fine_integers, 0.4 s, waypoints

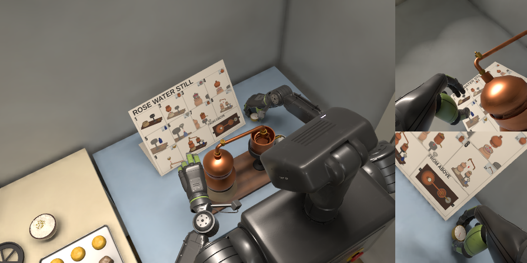R 622 -283 23, 1 -1 -100, 95 32 1, 32, tips 15 22 124, 24 68 125, 7 69 125, -10 40 64, -21 40 58. L 439 95 230, 80 -20 -57, -54 18 -82, 32, tips 15 -24 125, 23 -70 125, 6 -70 125, -10 -40 66, -21 -39 59. Base. Camera -156 312 1274, 54 -23 -81, -49 -87 -9
62185,-28281,2294,18195,25458,-3,3158,1510,2213,12405,2394,6811,12519,665,6931,12471,-998,4023,6417,-2096,3964,5793,43908,9506,23043,-14144,18857,-9560,3152,1467,-2354,12468,2320,-7002,12514,582,-7010,12508,-966,-4041,6616,-2107,-3869,5946,0,0,0

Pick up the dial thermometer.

62214,-28319,4764,18193,25453,5,1658,1613,3889,12036,2293,5971,12314,551,6091,12287,-990,4012,5965,-2089,3966,5517,43900,9507,23049,-14146,18855,-9566,3160,1468,-2295,12413,2323,-7040,12518,580,-7013,12504,-974,-4025,6542,-2082,-3860,5937,1,-12,-1
